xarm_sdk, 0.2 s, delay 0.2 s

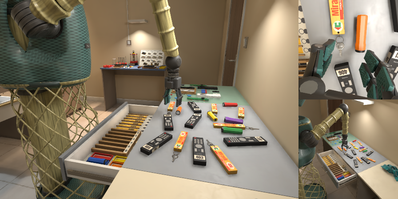R 690 -29 877, 1 3 -100, 89 -47 0, 63. Base. Camera 661 -1015 1214, -10 94 -31, 99 10 -1
arm.set_servo_cartesian([690.1, -29.5, 876.6, 179.9, -1.7, 62.3])
arm.set_gripper_position(477)
base.move(0.0, 0.0, 0.0)

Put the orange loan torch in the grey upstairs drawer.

arm.set_servo_cartesian([731.6, 9.0, 876.8, 179.6, -0.4, 78.4])
base.move(0.1, 0.0, 0.0)
